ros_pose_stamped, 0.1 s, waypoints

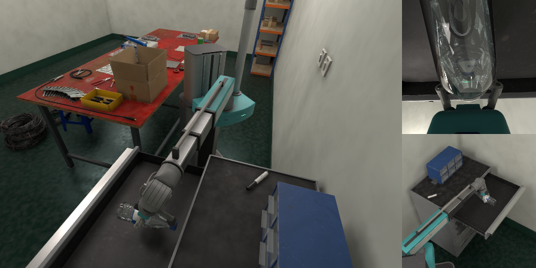R 498 -631 58, -28 -27 -92, 71 -71 0, 55. Camera 925 -670 774, -66 41 -63, 48 87 6
pose: {position: {x: 0.4983, y: -0.6308, z: 0.0575}, orientation: {x: 0.906, y: 0.374, z: -0.184, w: 0.075}}
gripper: {position: 0.0550}

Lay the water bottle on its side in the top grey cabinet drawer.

pose: {position: {x: 0.4976, y: -0.6301, z: 0.0413}, orientation: {x: 0.906, y: 0.376, z: -0.182, w: 0.074}}
gripper: {position: 0.0463}
